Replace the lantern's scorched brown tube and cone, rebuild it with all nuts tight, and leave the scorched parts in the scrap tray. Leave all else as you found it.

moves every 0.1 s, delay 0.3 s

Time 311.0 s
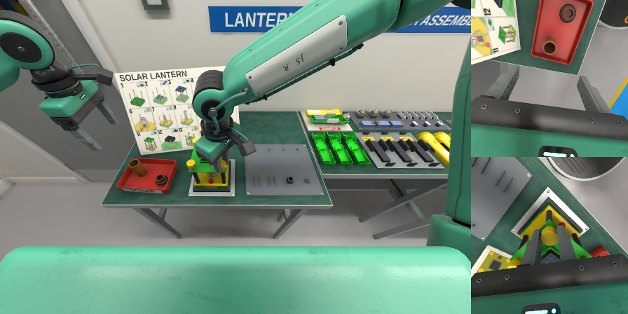C552 R491594311500600500431500427023e571492309 L410577324500600500502500400090e344547265 E500552

R501499499500562500500
R501499499500562500500
R501499499500559499500
R501499499500538499500
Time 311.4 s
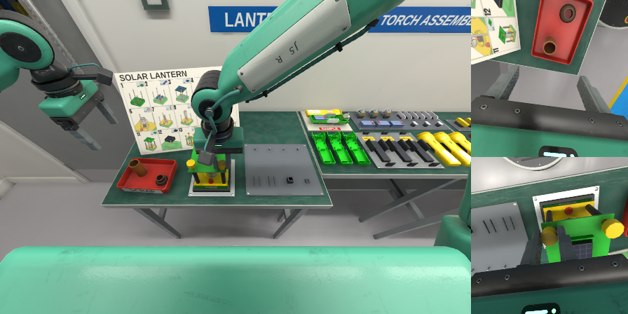C552 R491594311500600500402500520024e561479296 L410577324500600500502500400090e344547265 E500552

R501499499500515500500
hold
hold
R502499500500500500515
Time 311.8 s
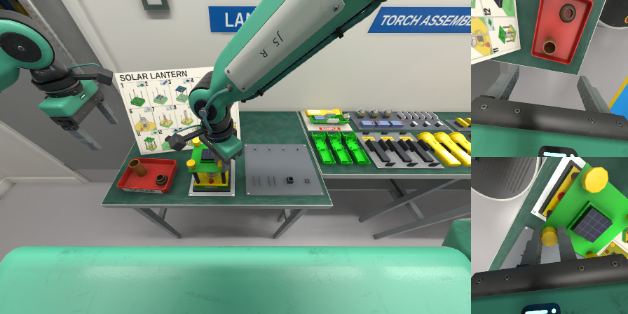C552 R491594311501600500433500575023e554474289 L410577325500600500502500400090e345547265 E500552

hold
hold
hold
R501498498
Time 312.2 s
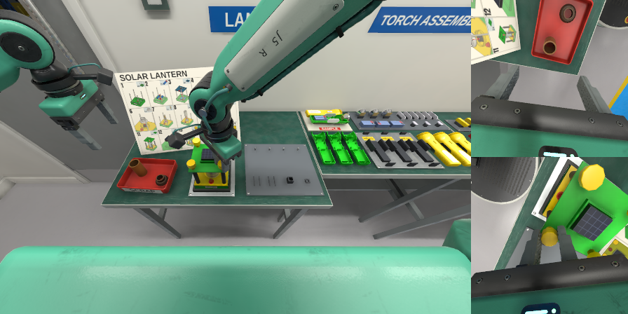C552 R491594312500600500435500576038e554474289 L410577325500600500502500400090e345547265 E500552

R501491498
R502482499
R509475502
R519474503
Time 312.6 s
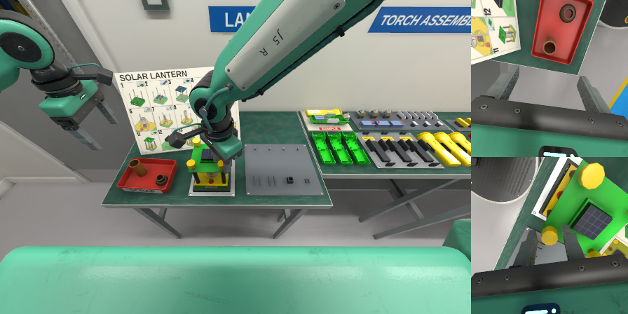C552 R491593311500600500435500576038e554474288 L410577325500600500502500400090e345547265 E500552

R533479506e543500500
R543486509e557509508
R549490511e562515509
R550490511501500500540e563518506
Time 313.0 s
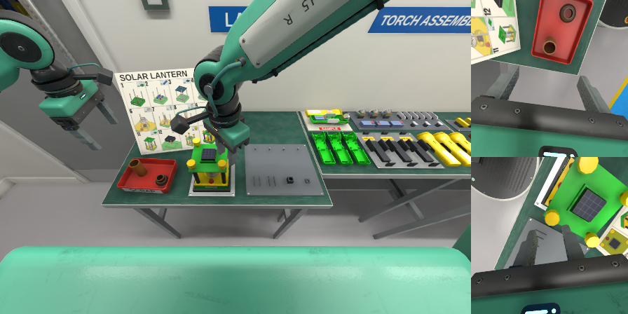C552 R496583313500600500435500576038e562471285 L410577325500600500502500400090e345547265 E500552

R549489510501500500540e564523504
R548488510500500499540e562526500
R549489510500500499522e559530497
R549489510e554528491
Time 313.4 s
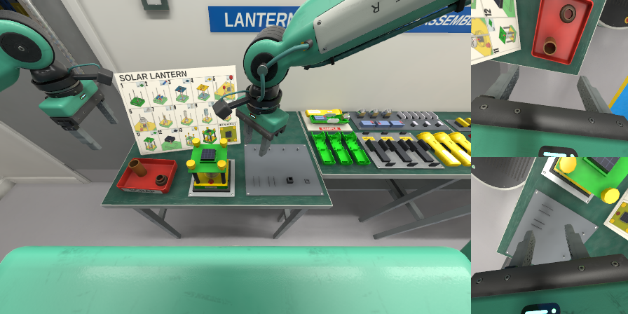C552 R516579317500600501435499576057e588476287 L410577324500600500502500400090e344547265 E500552

R546490510e549529490
R541491509e540526490
R532493506
R521495504
